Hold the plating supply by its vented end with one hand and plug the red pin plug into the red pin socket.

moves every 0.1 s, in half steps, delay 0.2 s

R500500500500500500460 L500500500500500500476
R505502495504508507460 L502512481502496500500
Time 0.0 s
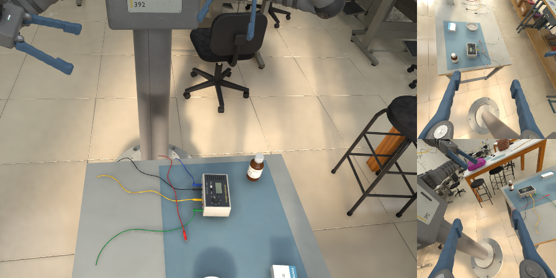C545 R428612430589542516508522403124e338639474 L521598447474575439404485522124e606593502

R513508485506520519460 L506532452503492497500
R536518459511534532500 L508558418505488497500
R564530428513546542460e521456430 L511580393505488497500
R587540403513552542460e548458403 L512594379505490497500
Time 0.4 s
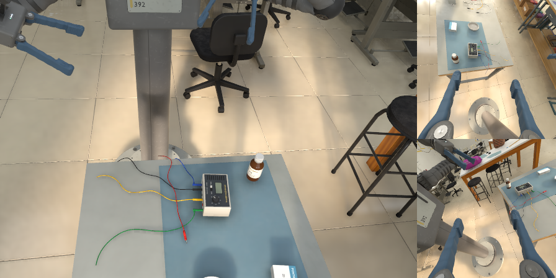C545 R430613429587547512500524403108e338637474 L521601442477576440403486520115e606594501

R602546387511552539460e576466389 L513604372503490497500
R609550382507550533460e592474389 L511610375502490498500
R612552379507548529460e608480394 L510616377502490498500
R614556378504546526460e616482403 L509620383502492498500
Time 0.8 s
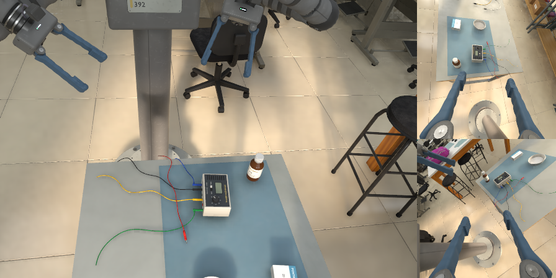C545 R444620413574567494468528410079e344630460 L523616422481579442402487513100e602601495

R613558381501544524469e620484414 L508626388502492498500
R611562383499542523500e625486425 L508630396502492498500
R611566383499542523500e625476433 L506634407500492498500
R609572383498544521500e615456437 L505632421500492498500
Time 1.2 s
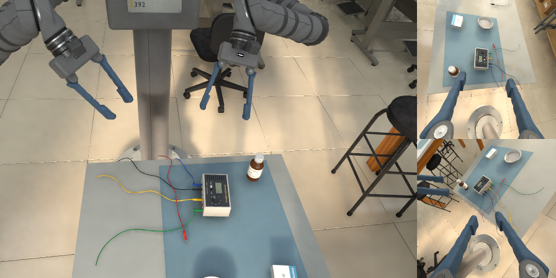C545 R463629393560578480442524422039e362627443 L524636402485581443401488508100e596611489

R608576386496544519500e610436443 L503624440
R604580387494544520500e614426450 L501604457
R600586390494546518500e626426458 L498586472
R593594393492548518500e641432469 L500560482
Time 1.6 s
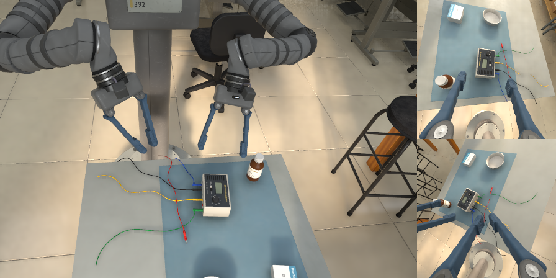C545 R481641373543584468423516439013e382620432 L525658390488582443401489504100e590622485

R584604399492548518500e656440482
R570606411489544515500e655460496
R555602426490536512500e642488511
R539592446492524508500e613508518
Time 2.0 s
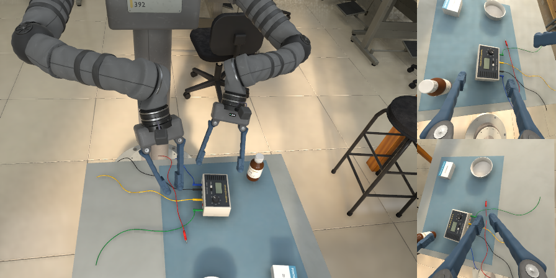C545 R497658356523587457408506461013e405608426 L525667387488581443401489504100e587628486

R527580463e580520519
R518558478 L500500500
R510534490
R505514497
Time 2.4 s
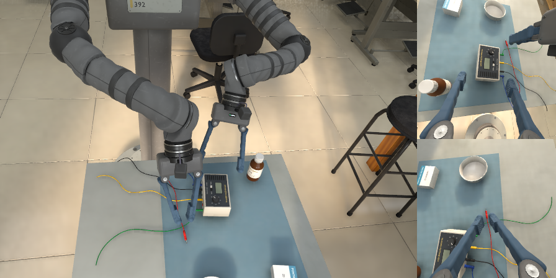C545 R503673347513586451403500474013e426607428 L525667387488581443401489504100e587629486

hold
hold
hold
R500504500 L500502498
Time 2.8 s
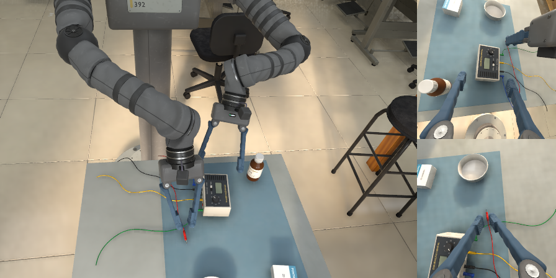C545 R504675346513586450403500474013e430609429 L525667387488581442401489504100e587629486

R501516494 L496516491
R502530489 L494530481
R502534489 L492538475e483508487
R502528491 L492538473e486498485
R501522496 L492534475500500500500
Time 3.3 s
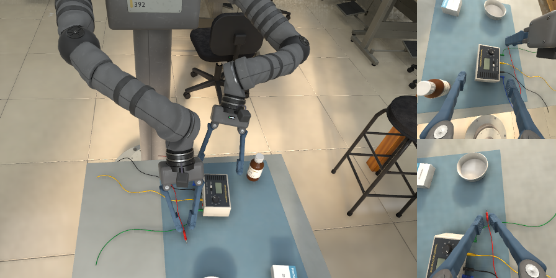C545 R504678345513586451403500474013e431610430 L525670385488581443401489504100e586630485

R502518498 L495532479
R500514500 L497522486
hold
hold
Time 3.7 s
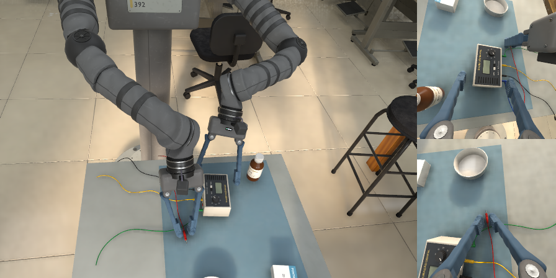C545 R504682344513586451403500474013e434613431 L524676381488581443401489504100e583630483

L500502500500500500460
L500502500500500500460
L500502500500500500460
hold
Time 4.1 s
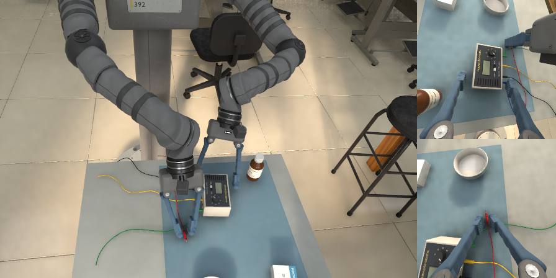C545 R504682344513586450403500474013e434613431 L523677380488581443401489504100e583631483

L502500498500500500460
L502500498500500500490
L502500498500500500490
L502500498500500500490
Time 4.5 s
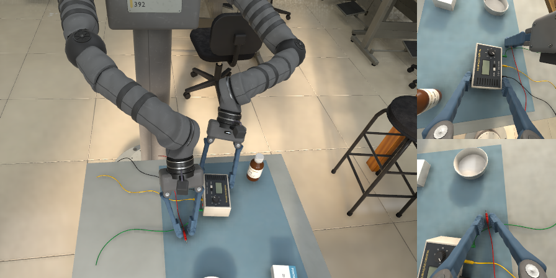C545 R504682344513586450403500474013e434613431 L523677380488581443401489504071e583631483

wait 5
R500506500
R500506500500502500493
R500506500500502500493
R500506500500500500493
R500506498500500500494
R498504498
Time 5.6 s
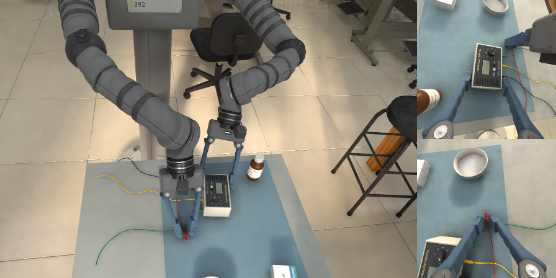C545 R504682344513586450403500474012e434613431 L523677380488581443401489504071e583631483

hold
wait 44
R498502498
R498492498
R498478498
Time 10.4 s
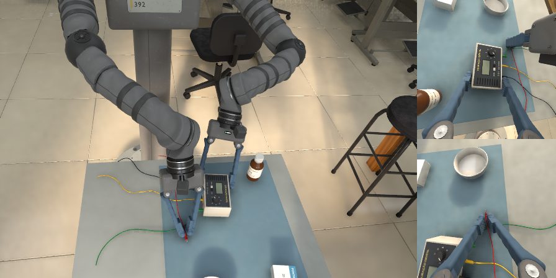C545 R504682344513586450403500474003e434613431 L523677380488581443401489504071e583631483

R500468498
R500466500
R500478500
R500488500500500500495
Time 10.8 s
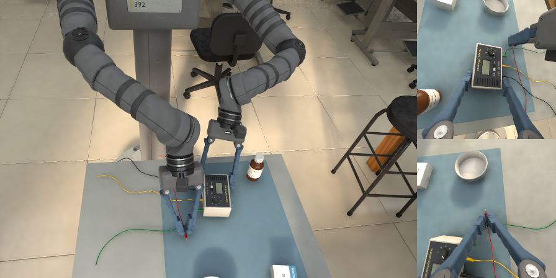C545 R504679344513586450403500474002e433611430 L523677380488581443401489504071e583631483

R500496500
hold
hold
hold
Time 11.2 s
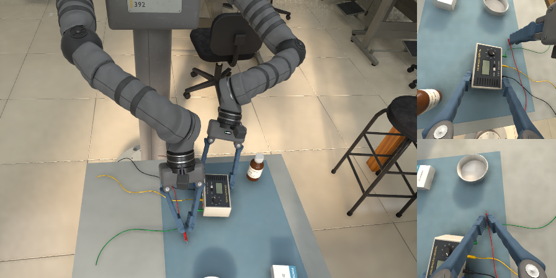C545 R504677344513586450403500474002e432610430 L523677380488581443401489504071e583631483

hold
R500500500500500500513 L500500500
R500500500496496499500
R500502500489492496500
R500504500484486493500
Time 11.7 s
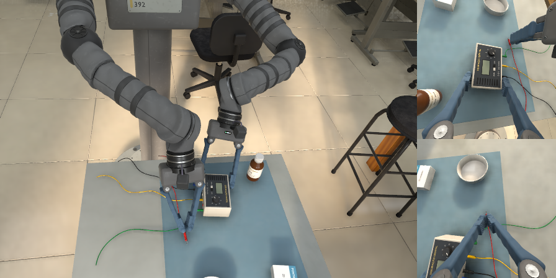C545 R504676344513586450403500474000e432610430 L523677380488581443401489504071e583631483

R502504502480484492500
R502502502480484494500
R502502502482486494500e454510494
R500502502487488495500e464502494
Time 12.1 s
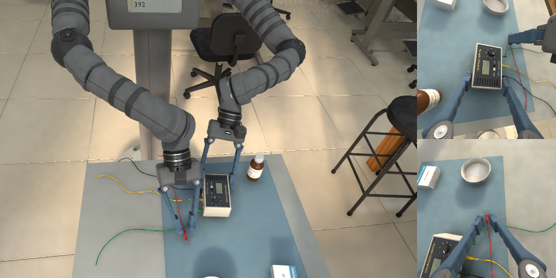C545 R504677344519581445405500468013e425612428 L523677380488581443401489504071e583631483

R500502502491490496500e472498496
R500508502493494497500e485500497
R502516502
R500520500
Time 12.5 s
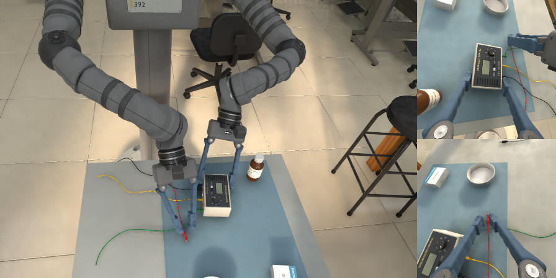C545 R504677344525575439408500462013e418613427 L523677380488581443401489504071e583631483

R498522500
R498518502
R498514502
R500508502
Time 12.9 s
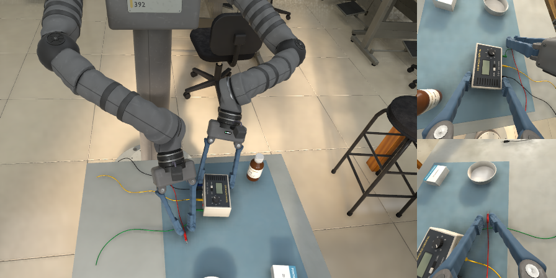C545 R504680345526574438408500460013e418614428 L523677380488581443401489504071e583631483

hold
hold
R500506502502500500494
R500506502502500500494
R498506502500500500494
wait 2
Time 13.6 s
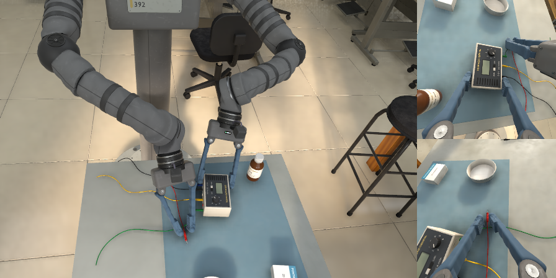C545 R504681345527574438408500460013e418615428 L523677380488581443401489504071e583631483

R500506500502500500495
hold
hold
hold
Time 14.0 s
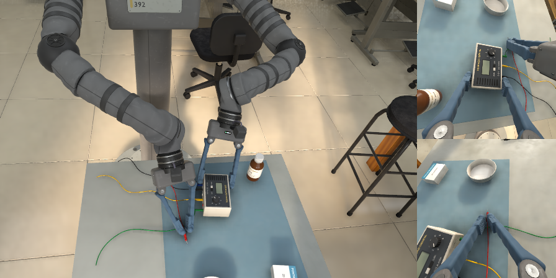C545 R504681345527574438408500460004e417615428 L523677380488581443401489504071e583631483

hold
hold
hold
hold
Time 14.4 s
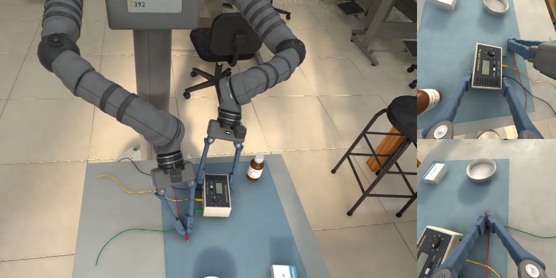C545 R504682345527574439408500461000e418615428 L523677380488581443401489504071e583631483

R500504502
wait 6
R500492502
R498482502
R497472505500494502500
R492468508503486503500
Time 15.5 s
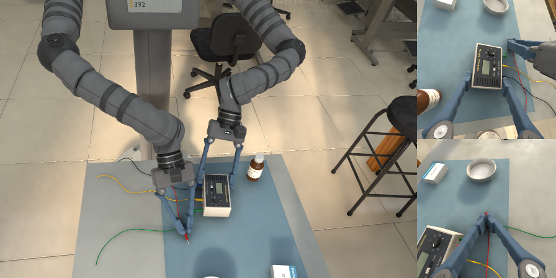C545 R504681345527574439408500460000e417615428 L523677380488581443401489504071e583631483

R484474520505466505500
R474480532507448505500
R463486545507432505500
R455490555507424503500
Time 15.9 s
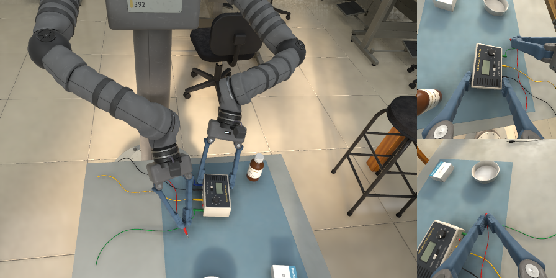C545 R503677347532576443413499450000e413612427 L523677380488581443401489504071e583631483

R450496562506418501500
R450502562503418497500
R457506555501422494500
R465510547498428490500
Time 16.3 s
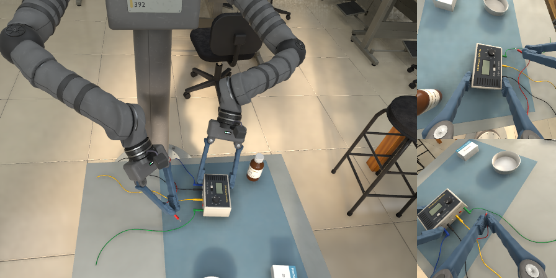C545 R495676356550579464442499419000e397611426 L523677380488581443401489504071e583631483

R475512534497440488500
R483514524497454488500
R491510514498470492500
hold
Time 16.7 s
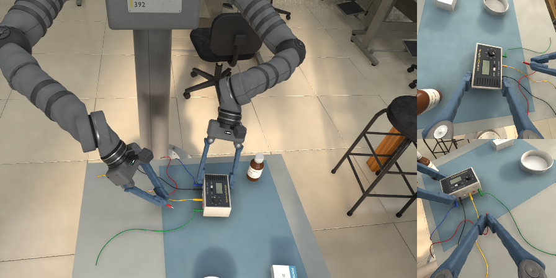C545 R489677364563576485477500403000e387614429 L523677380488581443401489504071e583631483

hold
hold
hold
hold
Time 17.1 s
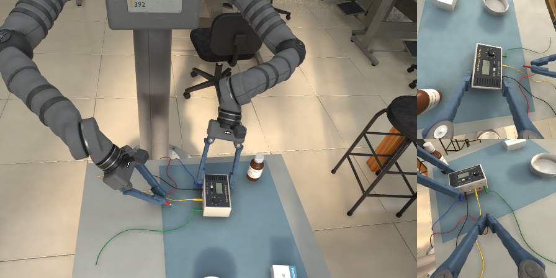C545 R489678365567574491487500401000e387617429 L523677380488581443401489504071e583631483

R510476500499496496500
R523450501500492492500
R546434504499486488500
R565438508501484487500
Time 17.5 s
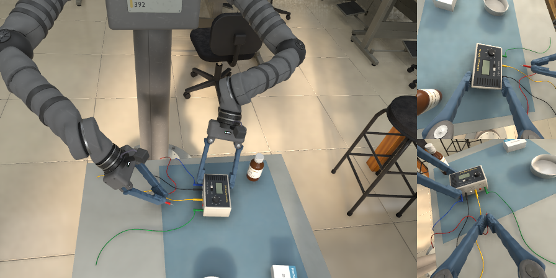C545 R490676365567573492488500401000e387617429 L523677380488581443401489504071e583631483

R584452510499482486500
R593468512499484486500
R589486511499486486500
R578500509499488488500
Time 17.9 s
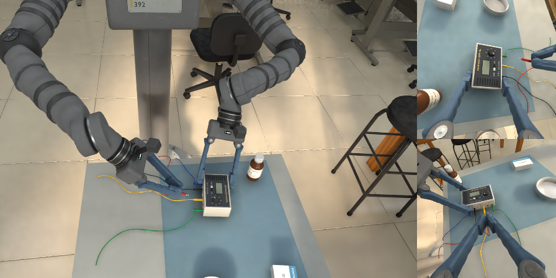C545 R501667366573568499497501400000e394615428 L523677380488581443401489504071e583631483

R559512505
R544520503499496494500
R525524501
R513522501
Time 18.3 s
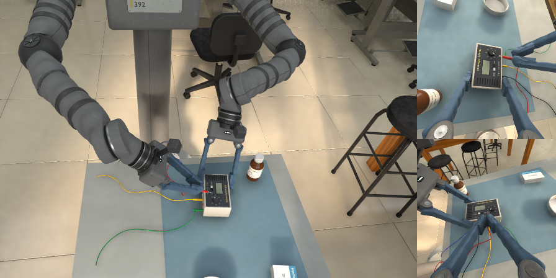C545 R513666368577564503504500400000e406617427 L523677380488581443401489504071e583631483

R504514499
R500508500
hold
hold
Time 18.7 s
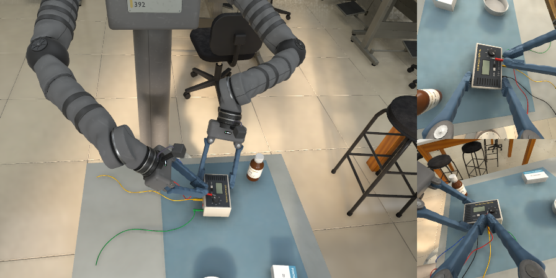C545 R515670368578563503504500400000e410619428 L523677380488581443401489504071e583631483

hold
R502502502
R504502501
hold
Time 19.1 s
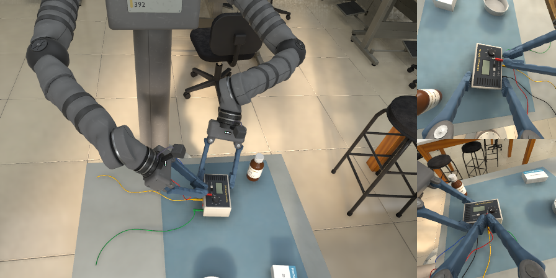C545 R515670368578563503504500400000e410619428 L523677380488581443401489504071e583631483

R502500502500500500513
hold
R500500500
hold
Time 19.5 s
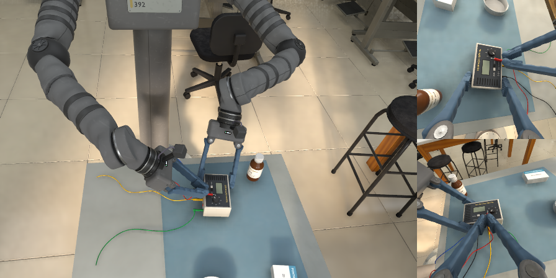C545 R516670368578563503504500400000e410619428 L523677380488581443401489504071e583631483

hold
hold
hold
hold
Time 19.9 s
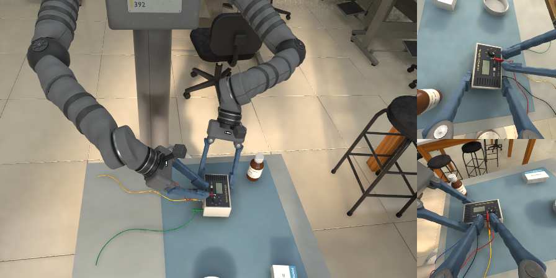C545 R516670368578563503504500400013e410619428 L523677380488581443401489504071e583631483

R496486499502502502507
R490474500507506505500
R487474499520518508500
R487484499534532513500
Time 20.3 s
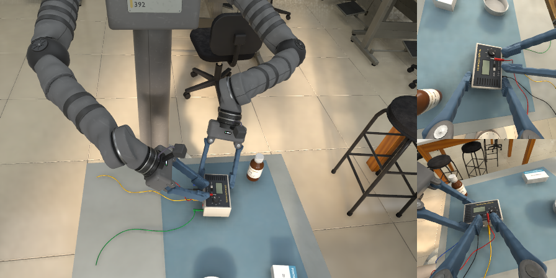C545 R515669368578563503504501400020e410619428 L523677380488581443401489504071e583631483

R487492497545546517500
R487496495551556519500
R487496495556564520500
R487498497558566522500
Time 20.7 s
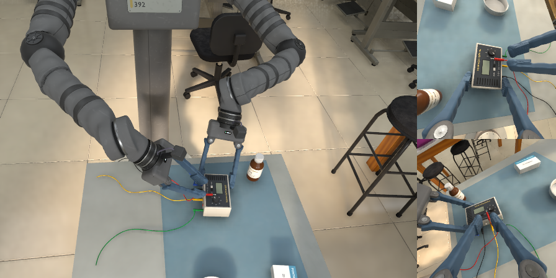C545 R513666368573568501484519403020e408615427 L523677380488581443401489504071e583631483

R489498496556570520500
R489500496554572521500
R489500496552574521500
R491500498549576520500
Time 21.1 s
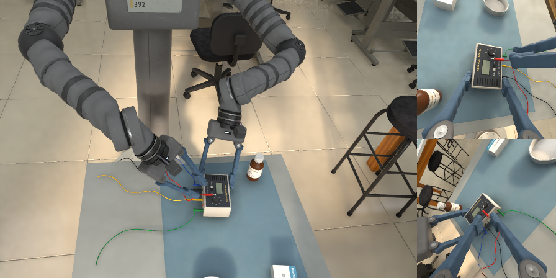C545 R511666367564576498446544428020e409609426 L523677380488581443401489504071e583631483

R493502497545576519500
R494502499543578519500
R494504499541580518500
R496502499538582516500
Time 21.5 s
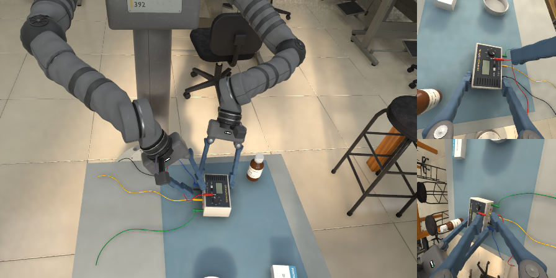C545 R510666367554584495419551472020e412603425 L523677380488581443401489504071e583631483

R496504499538584516500
R495504497534584515500
R498506500532584515500
R498506500528586514500
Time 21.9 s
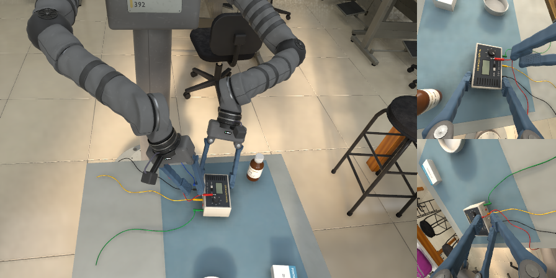C545 R509667366543590492413543524020e417599425 L523677380488581443401489504071e583631483

R500506500525586513500
R500508502523588513500
R502508500521588512500
R504506501519588512500
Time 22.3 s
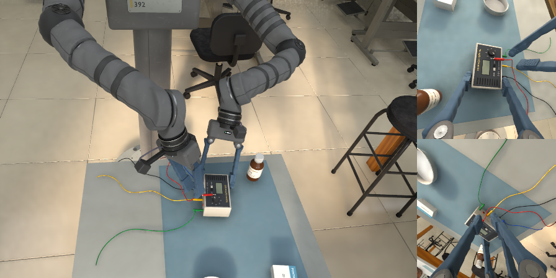C545 R509668366531595490434529569020e424596426 L523677380488581443401489504071e583631483

R505506503515582511500
R505508503510576510500
R509510504508560507500
R511510504505544505500
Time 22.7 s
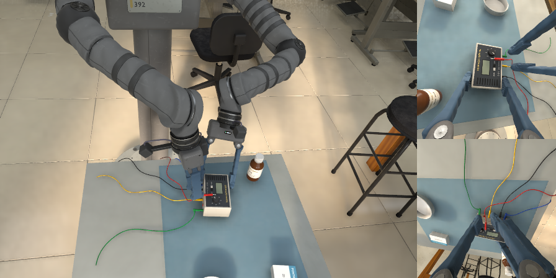C545 R509669367519597488475517595020e433595428 L523677380488581443401489504071e583631483

R509508504503526503500
hold
hold
hold
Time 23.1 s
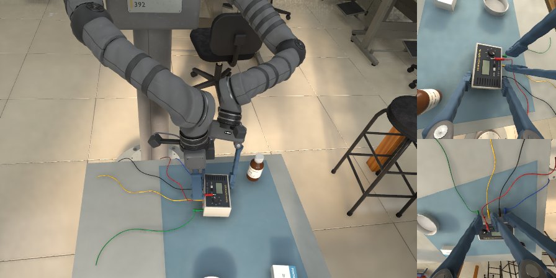C545 R511671367513598487498514599020e440595431 L523677380488581443401489504071e583631483

hold
R501504496496496501496
R501508494495490503500
R500510492493488504500
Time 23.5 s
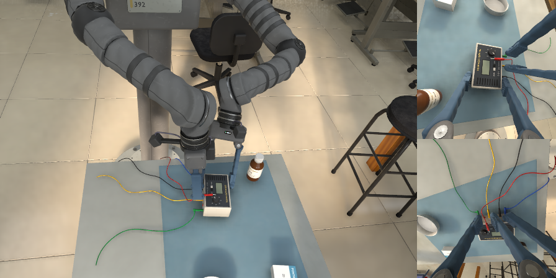C545 R511671367512598486499514599020e441595431 L523677380488581443401489504071e583631483

R502510491493488504500
R503510493
R503512495496494501500
R502510498
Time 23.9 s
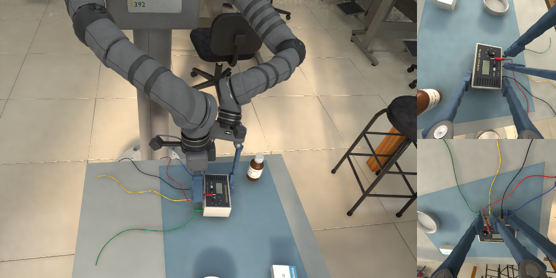C545 R511672366511598483493518598016e441596431 L523677380488581443401489504071e583631483

hold
hold
hold
hold
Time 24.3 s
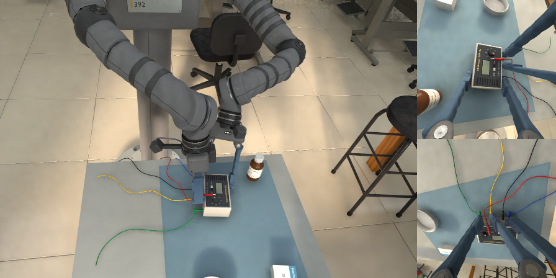C545 R511674366511598482491519598016e442597432 L523677380488581443401489504071e583631483

R500500500500500500484
hold
hold
hold
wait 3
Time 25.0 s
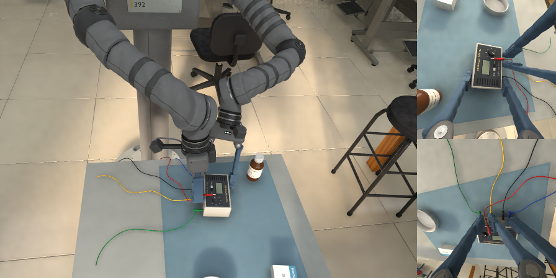C545 R511674365512598482491519598001e442597432 L523677380488581443401489504071e583631483

hold
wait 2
R498496498
R493488497
R491486498
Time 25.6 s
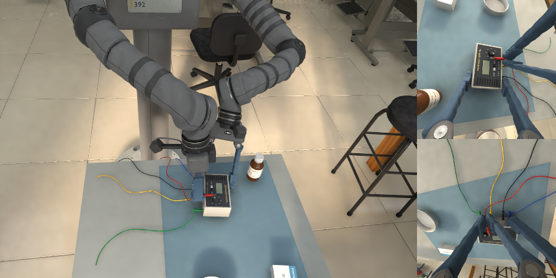C545 R511674365511598482491519598000e442597432 L523677380488581443401489504071e583631483

hold
hold
hold
hold
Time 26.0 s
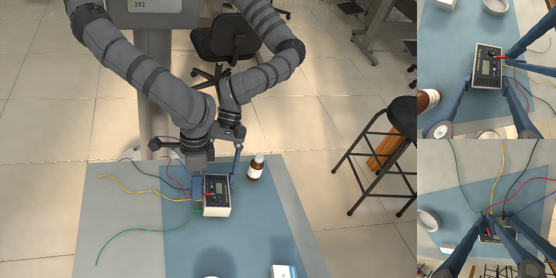C545 R510672365512598482491519598000e440596431 L523677380488581443401489504071e583631483

hold
hold
hold
hold
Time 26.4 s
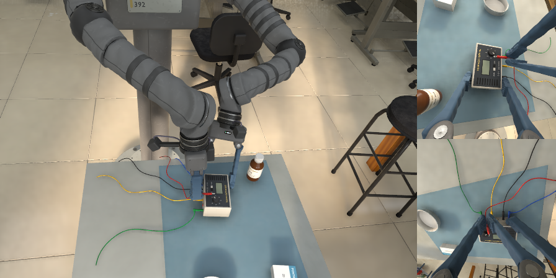C545 R510672365511598482491519598000e440596431 L523677380488581443401489504071e583631483

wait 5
R481498498500502500500
R460496497498504500500
R443502492498508500500
R439512491498510500500
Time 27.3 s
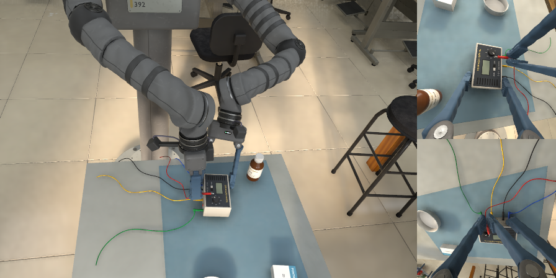C545 R509672365511598482491519598000e439595431 L523677380488581443401489504071e583631483

R457530493
R478544495500504500500
R498550498500502500500
R502544500
